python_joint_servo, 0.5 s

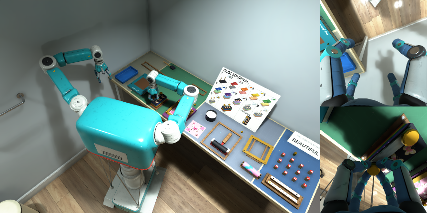R joints 86 28 -71 92 86 -91 -164, 440 -31 71, 0 0 -100, -42 -91 0, 17, tips 0 -15 121, 15 0 121, 0 15 121, -15 0 121. L joints 111 87 -96 114 -67 86 -134, 404 344 208, -1 0 -100, -100 0 1, 93, tips 0 53 123, 53 0 124, 0 -53 123, -54 0 123. Torso joints 369. Base. Camera -486 -414 1194, 60 21 -77, 33 -94 -1
right.servo_j([1.500, 0.490, -1.241, 1.610, 1.509, -1.580, -2.868])
right.gripper.move(0.017)
right.move_thumb(0.000, -0.015, 0.121)
right.move_index(0.015, 0.000, 0.121)
right.move_middle(0.000, 0.015, 0.121)
right.move_ring(-0.015, 0.000, 0.121)
left.servo_j([1.944, 1.520, -1.669, 1.989, -1.174, 1.501, -2.342])
left.gripper.move(0.093)
left.move_thumb(0.000, 0.053, 0.123)
left.move_index(0.053, 0.000, 0.124)
left.move_middle(0.000, -0.053, 0.123)
left.move_ring(-0.054, 0.000, 0.123)
torso.move(0.369)
base.move(0.000, 0.000, 0.000)

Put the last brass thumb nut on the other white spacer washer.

right.servo_j([1.495, 0.491, -1.244, 1.609, 1.505, -1.576, -2.879])
right.gripper.move(0.002)
right.move_thumb(0.000, 0.005, 0.109)
right.move_index(-0.014, 0.000, 0.101)
right.move_middle(0.000, -0.014, 0.101)
right.move_ring(0.014, 0.000, 0.101)
left.move_thumb(0.000, 0.054, 0.123)
left.move_index(0.054, 0.000, 0.124)
